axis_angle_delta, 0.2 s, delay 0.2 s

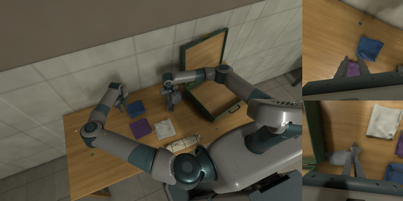R 619 23 114, 0 -13 -99, 1 99 -13, 11. L 663 383 137, 0 0 -100, 49 -87 0, 34. Base. Camera 24 374 1168, 51 -17 -84, -37 -93 -4

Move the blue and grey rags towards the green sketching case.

right position: 0.0 3.7 -3.8; rotation: -0.98 -0.21 -0.01 1.9; gripper: 0.8
left position: 0.0 0.0 0.0
base: 0.0 0.0 0.0
